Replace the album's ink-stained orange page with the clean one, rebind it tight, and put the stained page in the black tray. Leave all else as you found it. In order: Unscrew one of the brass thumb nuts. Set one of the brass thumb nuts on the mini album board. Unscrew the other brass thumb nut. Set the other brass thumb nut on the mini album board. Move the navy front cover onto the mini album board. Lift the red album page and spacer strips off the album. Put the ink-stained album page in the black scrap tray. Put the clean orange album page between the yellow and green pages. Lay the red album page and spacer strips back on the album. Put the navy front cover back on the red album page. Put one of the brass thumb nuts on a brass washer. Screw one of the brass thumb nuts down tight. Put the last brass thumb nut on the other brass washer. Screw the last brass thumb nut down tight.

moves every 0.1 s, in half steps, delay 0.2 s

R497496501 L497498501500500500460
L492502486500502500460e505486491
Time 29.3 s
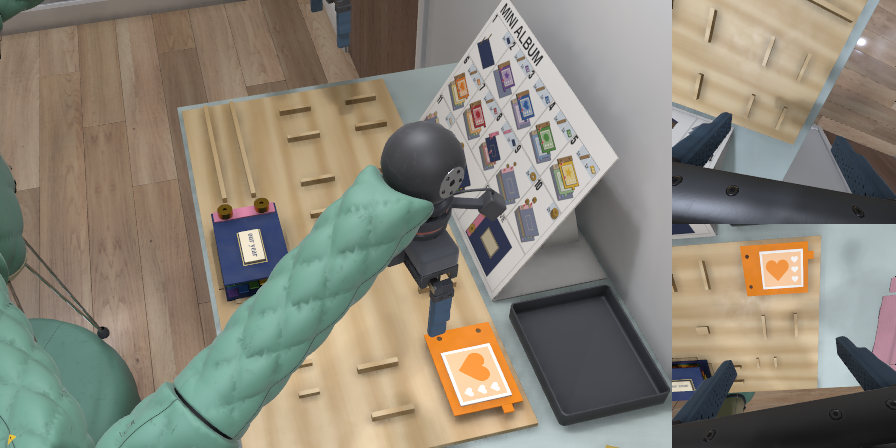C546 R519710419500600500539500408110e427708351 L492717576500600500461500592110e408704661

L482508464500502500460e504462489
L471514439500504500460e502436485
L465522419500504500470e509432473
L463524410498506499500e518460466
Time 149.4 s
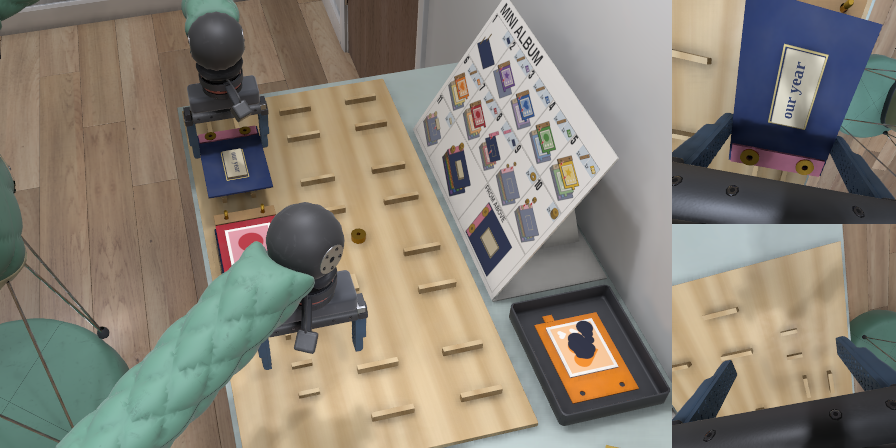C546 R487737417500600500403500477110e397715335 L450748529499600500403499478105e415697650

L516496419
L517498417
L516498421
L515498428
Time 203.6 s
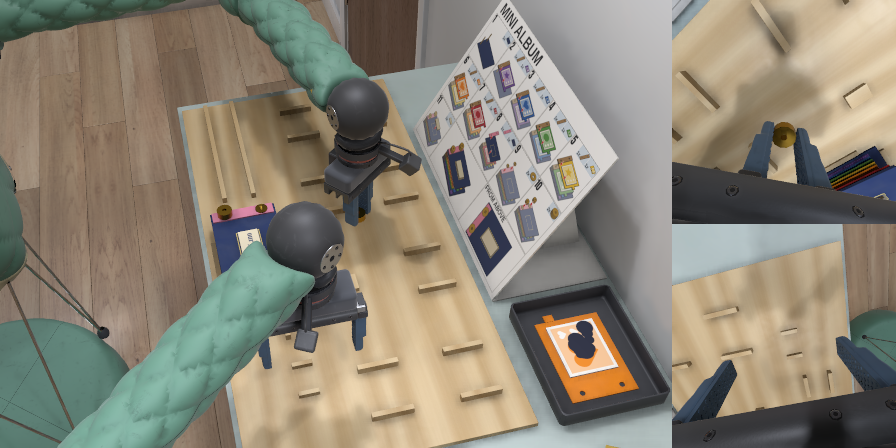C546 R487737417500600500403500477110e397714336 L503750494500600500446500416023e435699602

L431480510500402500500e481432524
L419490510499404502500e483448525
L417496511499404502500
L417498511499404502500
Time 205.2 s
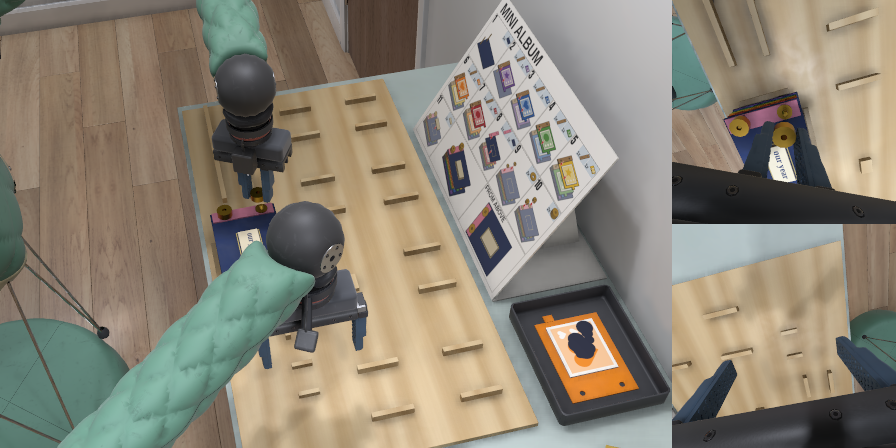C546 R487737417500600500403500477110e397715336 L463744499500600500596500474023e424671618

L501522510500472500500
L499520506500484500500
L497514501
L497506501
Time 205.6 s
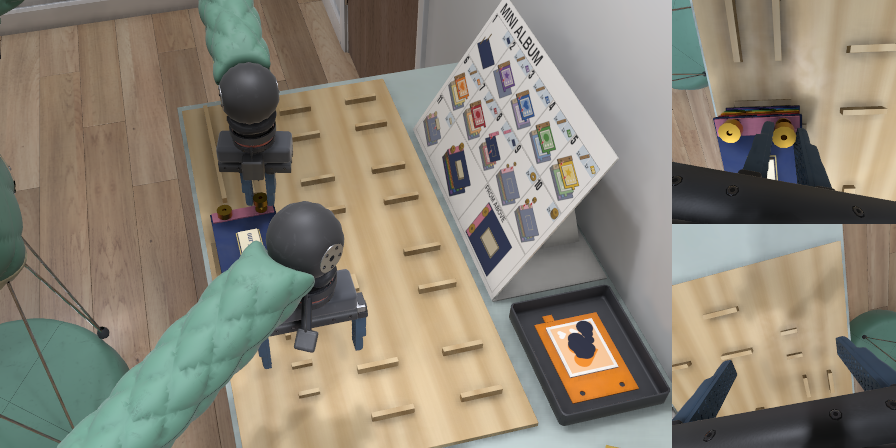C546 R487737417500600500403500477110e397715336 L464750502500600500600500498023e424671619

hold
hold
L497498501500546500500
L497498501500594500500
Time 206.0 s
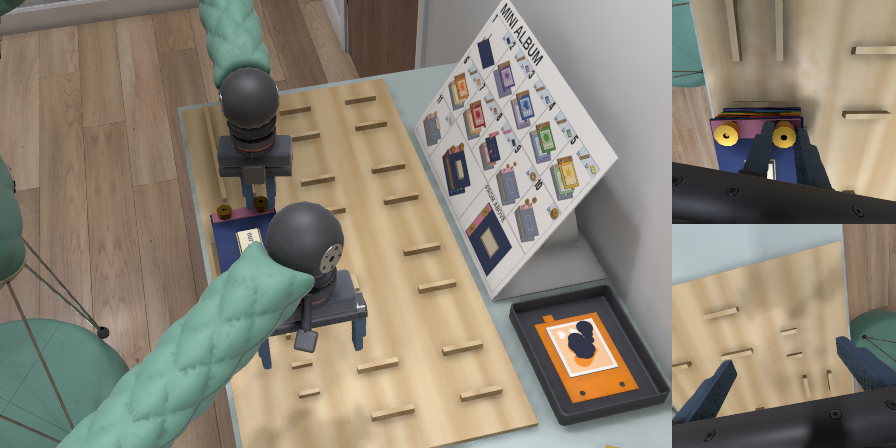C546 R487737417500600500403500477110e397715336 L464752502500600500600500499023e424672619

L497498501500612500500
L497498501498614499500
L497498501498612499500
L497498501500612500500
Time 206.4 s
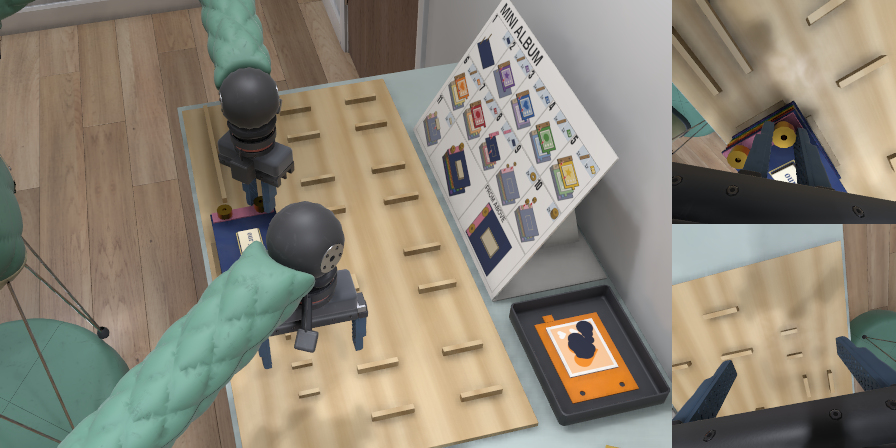C546 R487737417500600500403500477110e397715336 L464752502500600500580500439023e425677621

L497498501500614500500
L497498501500614500500
L497498501500612500500
L497498501500612500500
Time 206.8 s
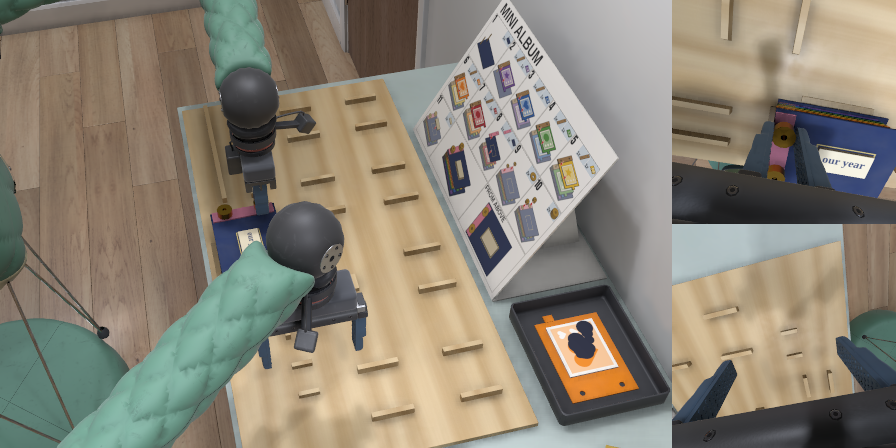C546 R487737417500600500403500477110e397715336 L464752502500600500509500400023e427685622

L497498501500612500500e509530493
L497498501500612500500
L497498501500614500500
L497498501499612502500
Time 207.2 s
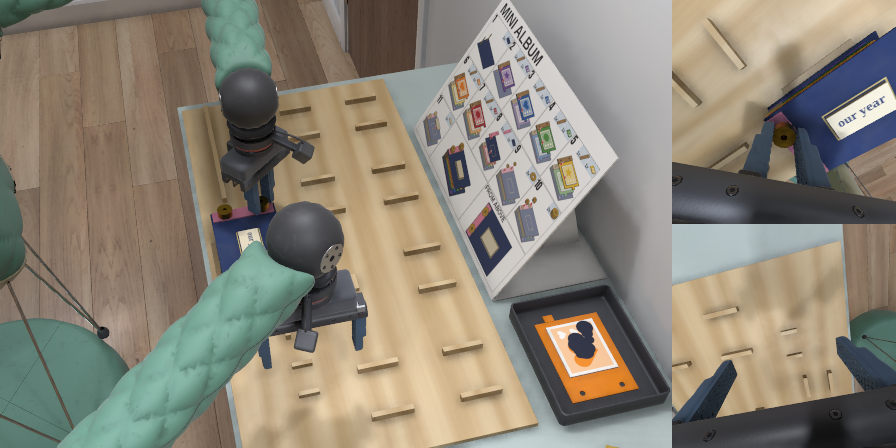C546 R487737417500600500403500477110e397715336 L464752502500600500441500419023e428691623

L497498501500612500500
L497498501500612500500
L497498501500612500500
L497498501500614500500
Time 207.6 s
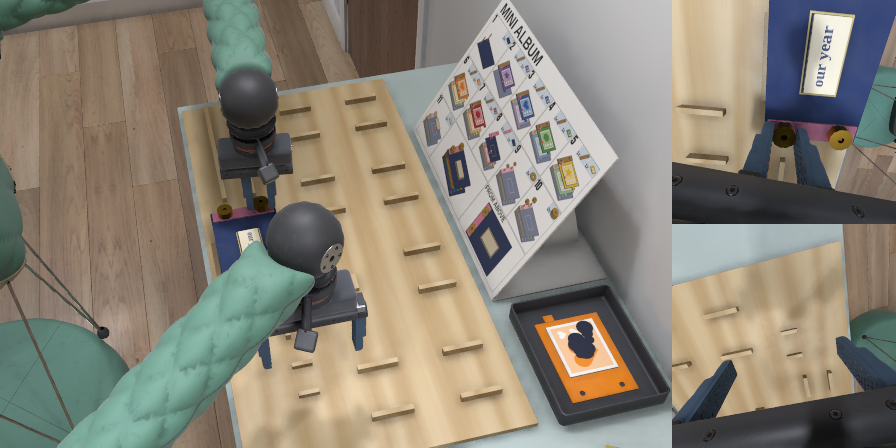C546 R487737417500600500403500477110e397715336 L464752502500600500400500490023e429696623

L497498501499612502500e506520490
L497498501499612502500
L497498501500614500500
L497498501500612500500
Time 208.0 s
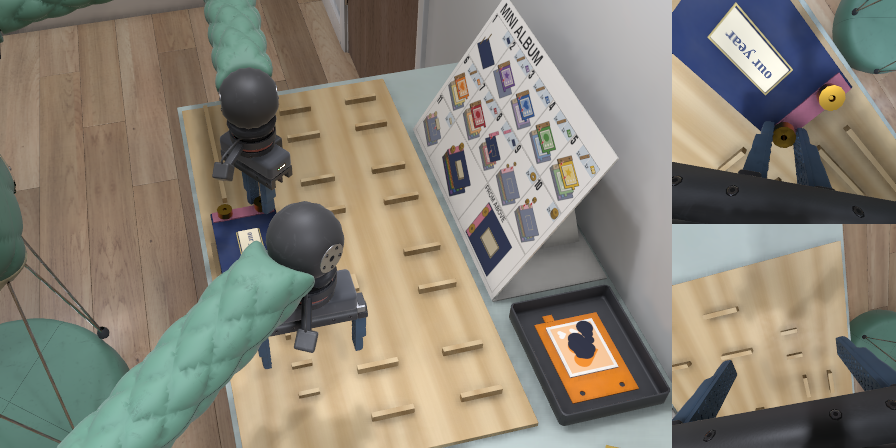C546 R487737417500600500403500477110e397715336 L464752502500600500425500566023e429700623

L498498499500612500500
L498498499500612500500
L497498501500610500500
L497498501500612500500
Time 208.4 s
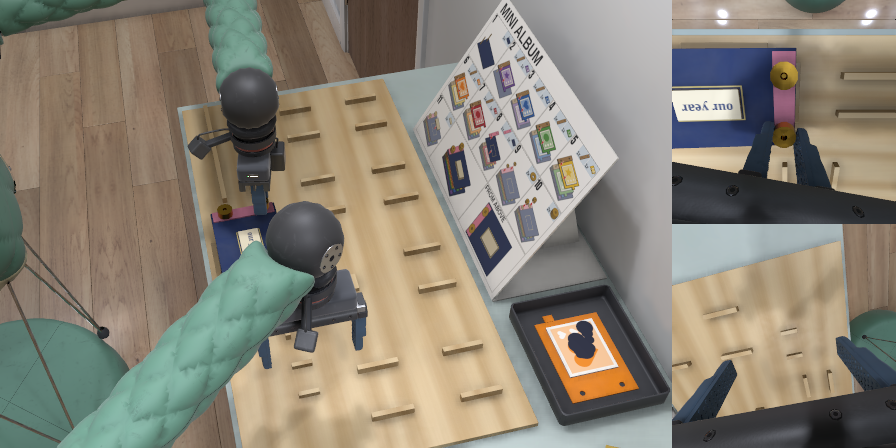C546 R487737417500600500403500477110e397715336 L464752502500600500510500600023e430703623

L497498501500614500500
L497498501500606500500
L497498501500566500500
hold
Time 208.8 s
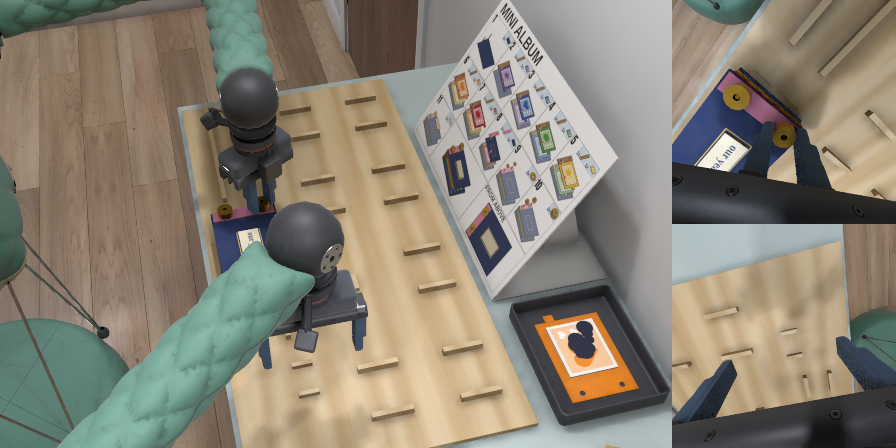C546 R487737417500600500403500477110e397715336 L464752502500600500580500560023e430706623

L496498500500504500500
hold
L497498501500500500514
L497498501500500500513
hold
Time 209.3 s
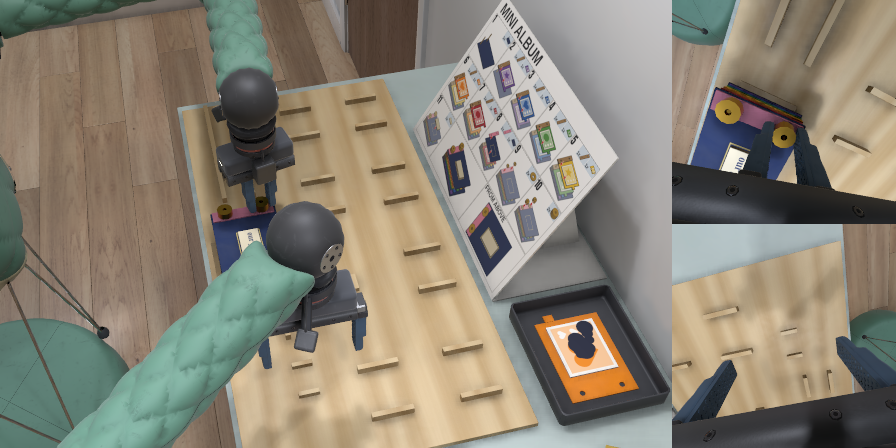C546 R487737417500600500403500477110e397715336 L464752502500600500590500544023e430707623

L497498501
L497498501500492500500
L497496501500454500500
L497496501500412500500
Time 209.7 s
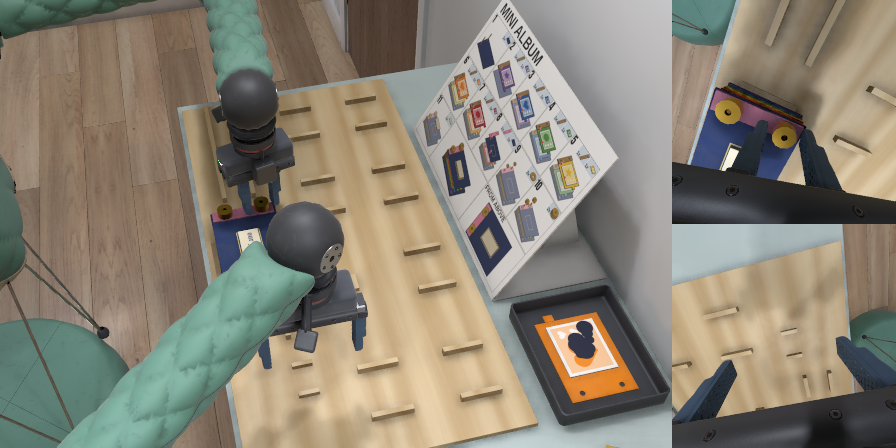C546 R487737417500600500403500477110e397715336 L464752502500600500590500544036e430707623

L497496501498392499500e501488494
L499498502498390499500
L499498502500386500500
L497498501500388500500
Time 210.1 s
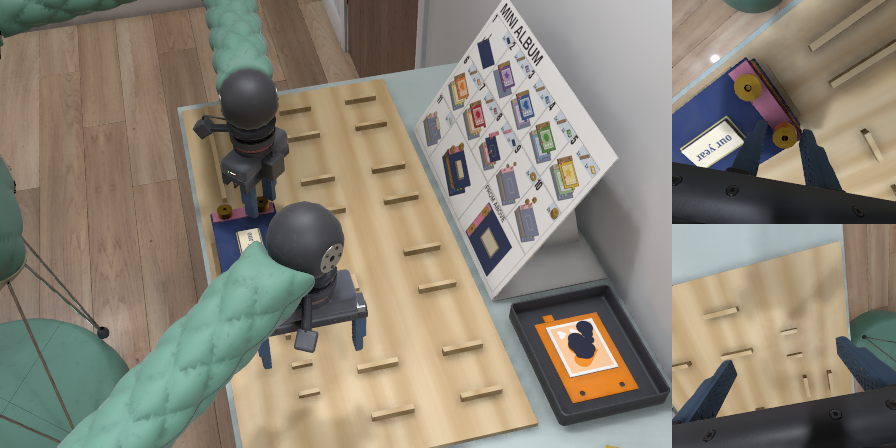C546 R487737417500600500403500477110e397715336 L464752502500600500546500589036e430705623

L497496501500386500500
L497496501500388500500
L497496501500386500500
L497496501500388500500
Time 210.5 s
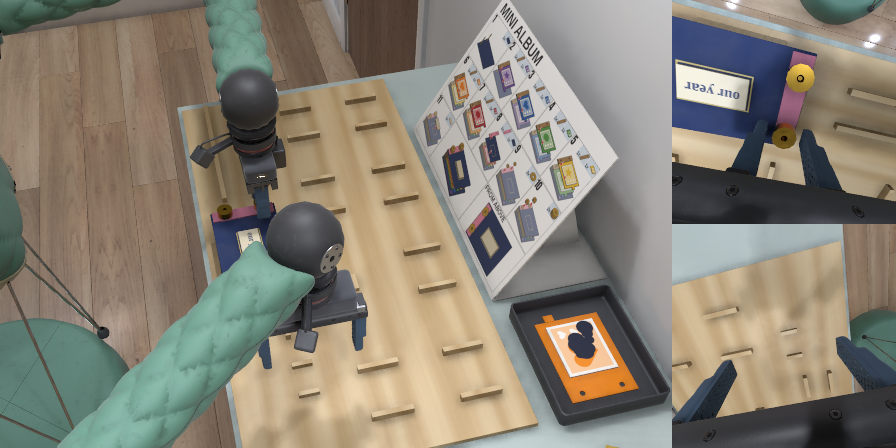C546 R487737417500600500403500477110e397715336 L464752502500600500476500597036e429702623

L497498501500386500500
L499498502500388500500
L497496501500388500500e501482491
L497496501501386498500
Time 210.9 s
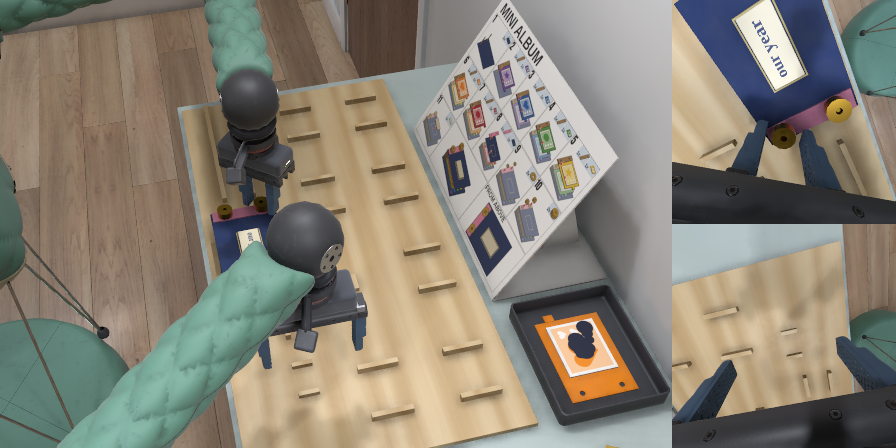C546 R487737417500600500403500477110e397715336 L464752502499600500408499538036e429699623

L497496501501390498500
L497496501498390499500
L499496502498390499500
L498498503500388500500
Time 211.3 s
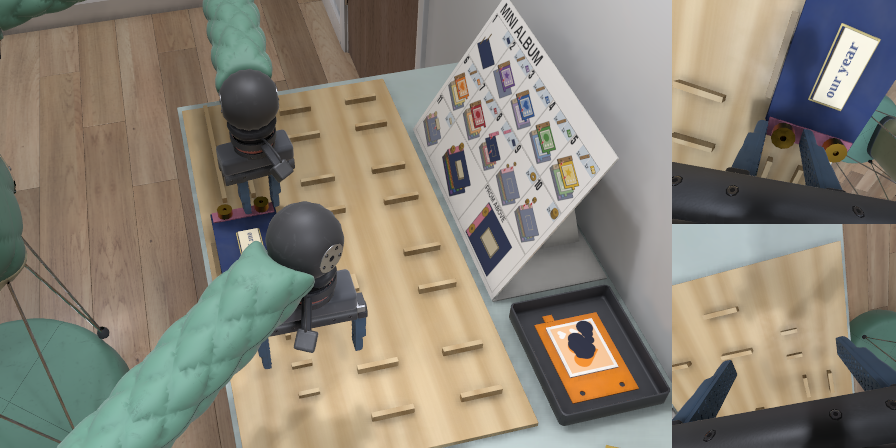C546 R487737417500600500403500477110e397715336 L464752501500600500410500457036e428694623

L497498501500386500500
L497496501500386500500
L497496501500388500500e499472486
L497498501500388500500
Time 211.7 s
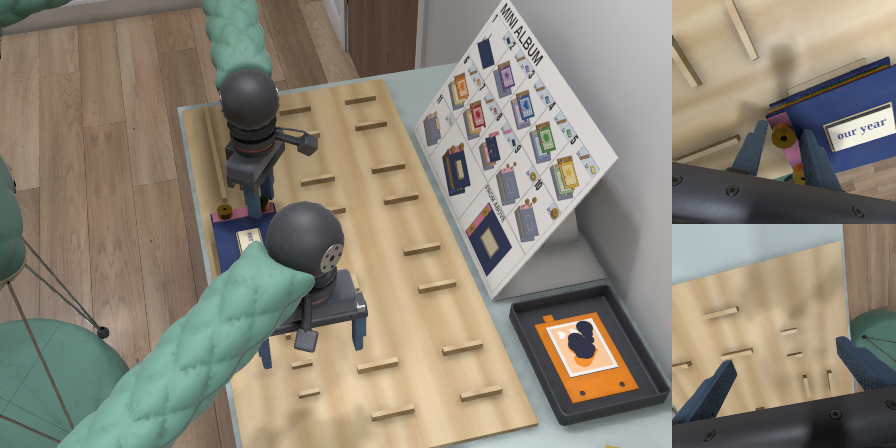C546 R487737417500600500403500477110e397715336 L464752502500600500471500404036e428690623

L497496501500386500500
L497496501500388500500
L497496501500388500500
L497496501500386500500
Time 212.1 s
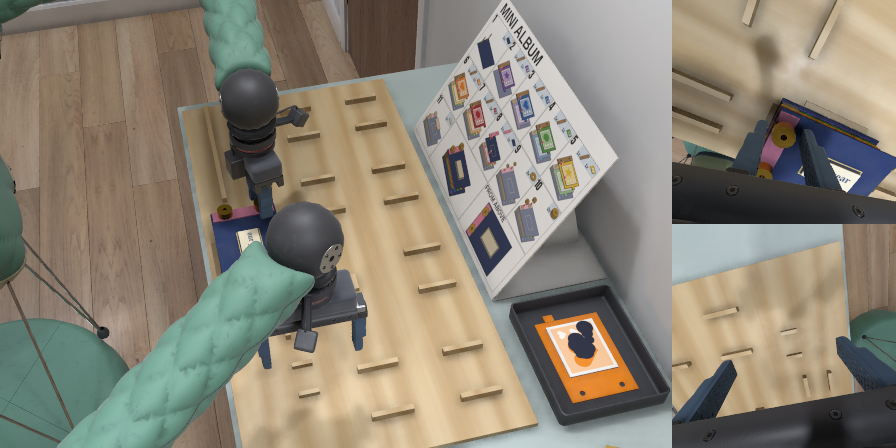C546 R487737417500600500403500477110e397715336 L464752502500600500551500414036e426683622

L499498502500386500500
L497496501500394500500
L497496501500434500500
hold
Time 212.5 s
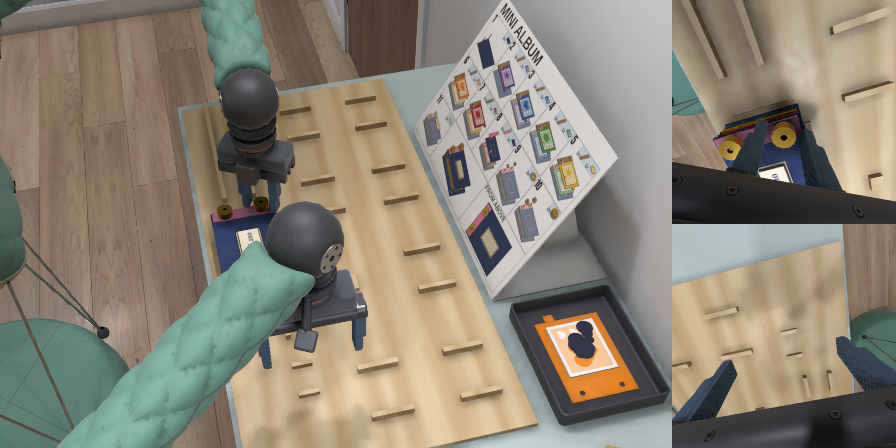C546 R487737417500600500403500477110e397715336 L464752502500600500598500480036e425676620

hold
L497498501500500500500
hold
hold
L497496501500500500464
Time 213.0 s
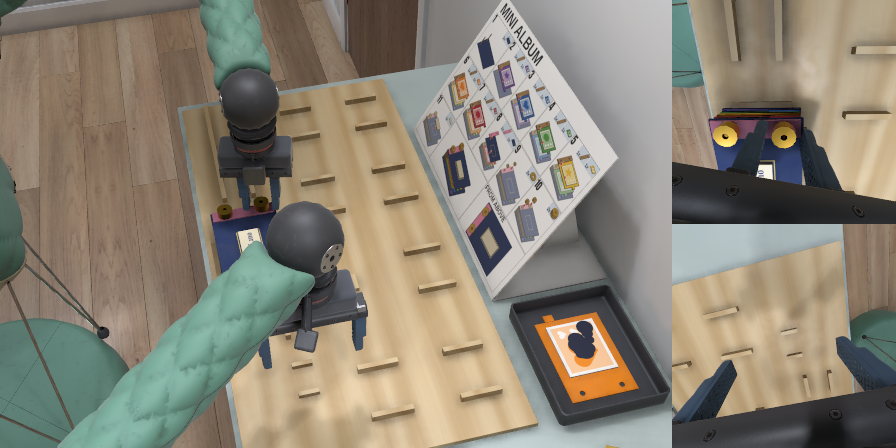C546 R487737417500600500403500477110e397715336 L464752502500600500600500499036e424673620

hold
hold
hold
L497498501500508500500
L497498501500546500500
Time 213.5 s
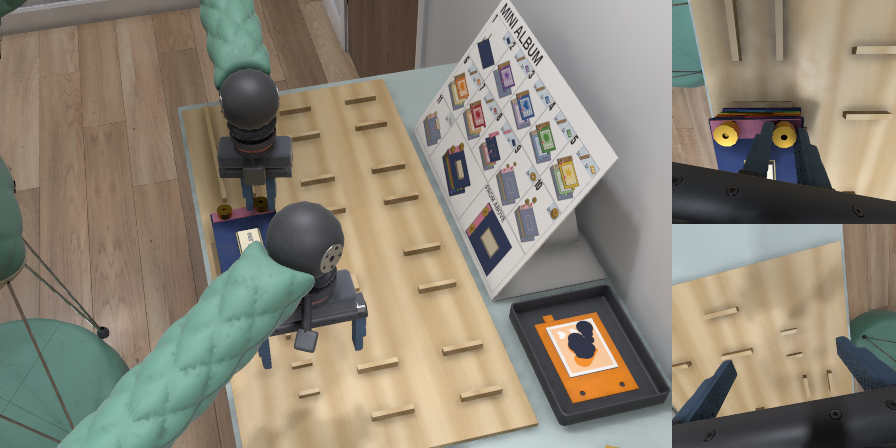C546 R487737417500600500403500477110e397715336 L464752502500600500600500499023e424673620

L497498501500588500500
L499498502500610500500
L499498502498612499500
L497498501500612500500
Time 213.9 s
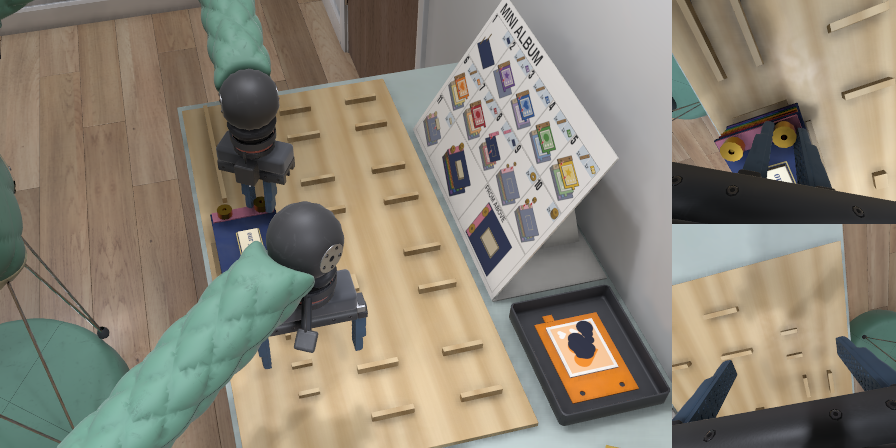C546 R487737417500600500403500477110e397715336 L464752502500600500590500457023e425677620

L497498501500614500500
L497498501500612500500
L497498501500612500500
L497498501500614500500
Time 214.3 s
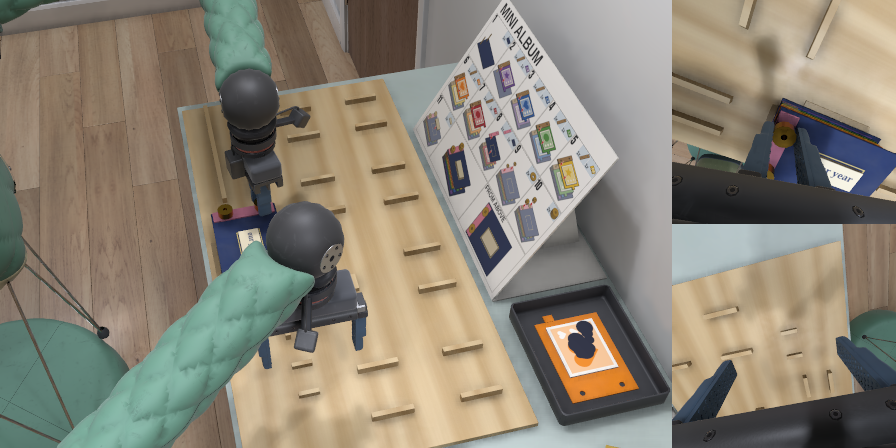C546 R487737417500600500403500477110e397715336 L464752502500600500530500404023e427684622

L497498501500614500500
L497498501500614500500
L496498500499612502500
L496498500499612502500e507522492
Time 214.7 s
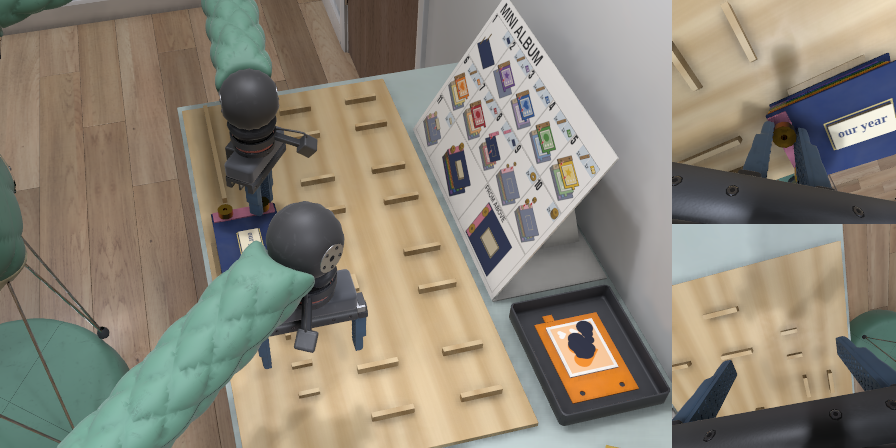C546 R487737417500600500403500477110e397715336 L464752502500600500449500414023e428690623

L497498501500610500500
L497498501500610500500
L497498501500614500500
L497498501500614500500
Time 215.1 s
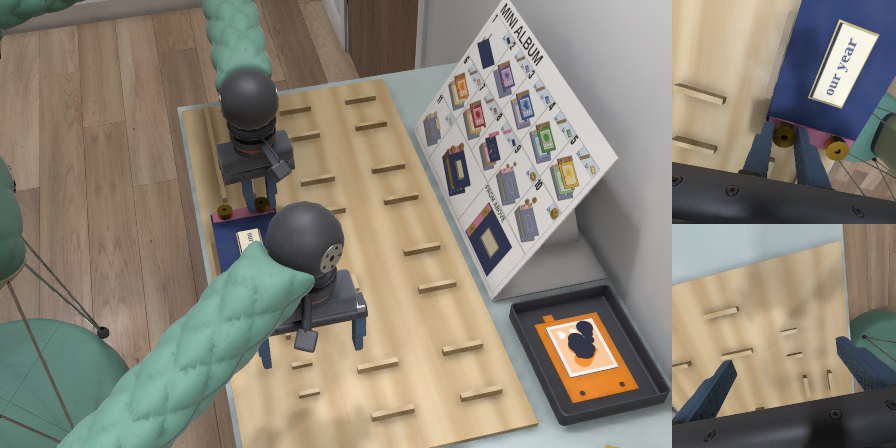C546 R487737417500600500403500477110e397715336 L464752502500600500402500479023e428694623

L497498501500612500500
L497498501500614500500
L497498501500610500500
L497498501500612500500
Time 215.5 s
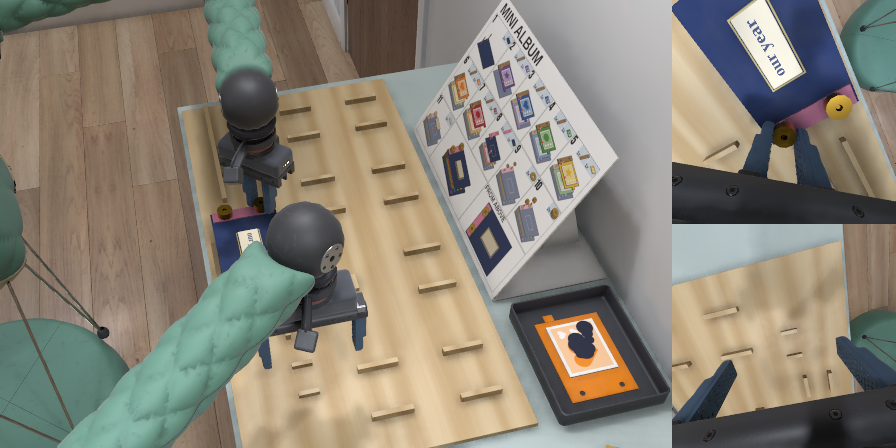C546 R487737417500600500403500477110e397715336 L464752502500600500419500559023e429699623

L497498501500612500500
L496498502500614500500
L496498502500612500500
L497498501500612500500
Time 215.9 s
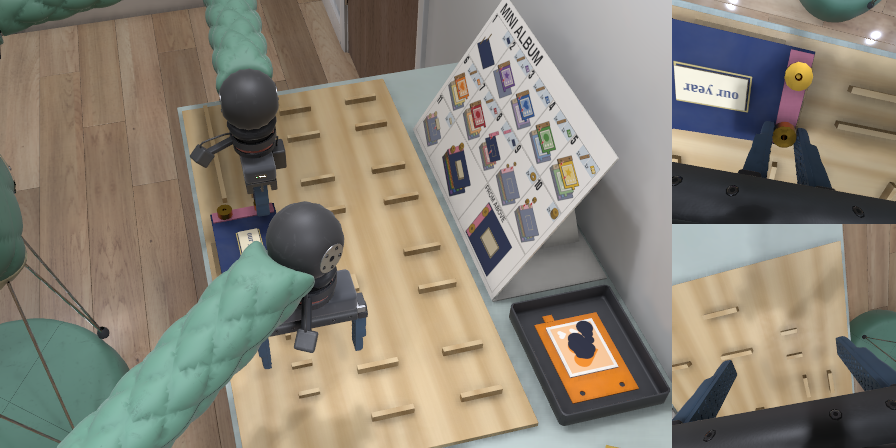C546 R487737417500600500403500477110e397715336 L464752502500600500489500599023e429703623

L497498501500612500500
L497498501500614500500
L497498501500604500500
L497498501500566500500
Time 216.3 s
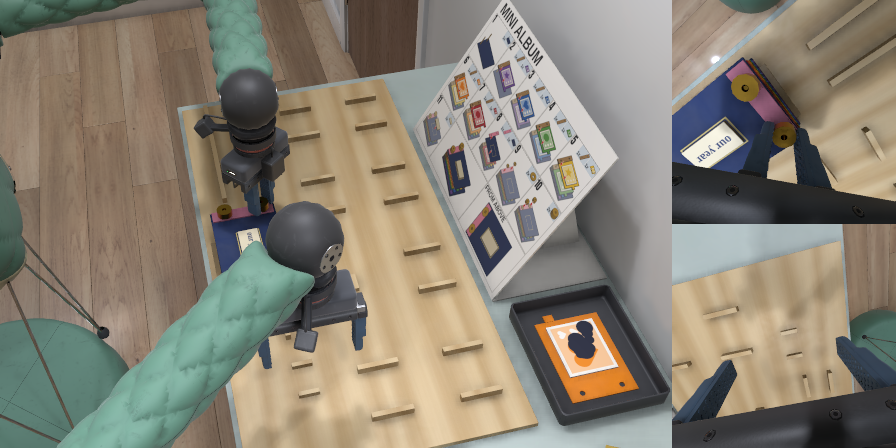C546 R487737417500600500403500477110e397715336 L464752502500600500566500575023e430706623

L497498501500524500500
hold
hold
L497498501500500500514
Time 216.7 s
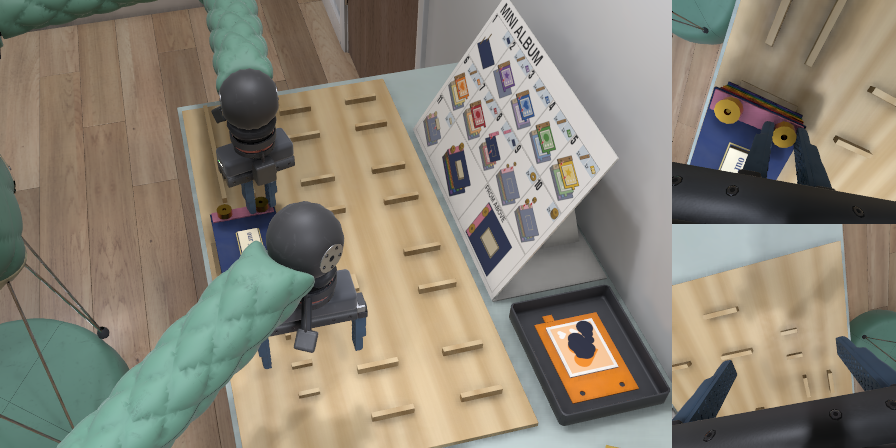C546 R487737417500600500403500477110e397715336 L464752502500600500590500544023e430708623

L497498501500500500513
hold
hold
L497496501500492500500
L497496501500454500500
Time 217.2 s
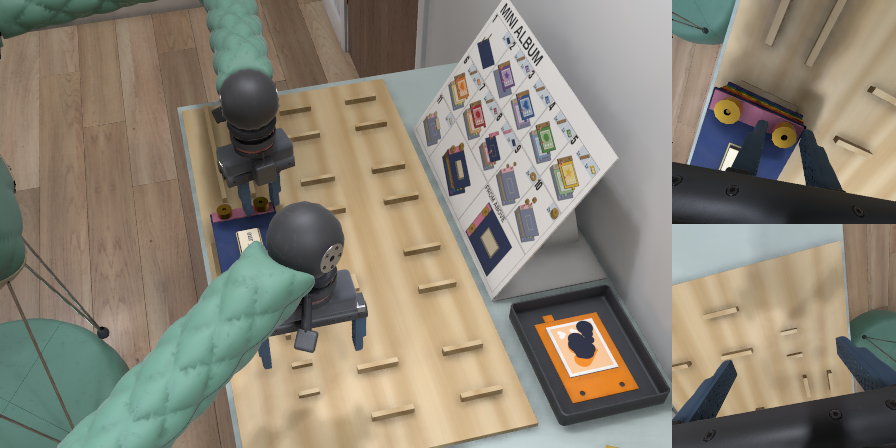C546 R487737417500600500403500477110e397715336 L464753502500600500590500544036e430708623

L497496501500412500500
L499496502500392500500
L499498502500390500500
L497498501500386500500
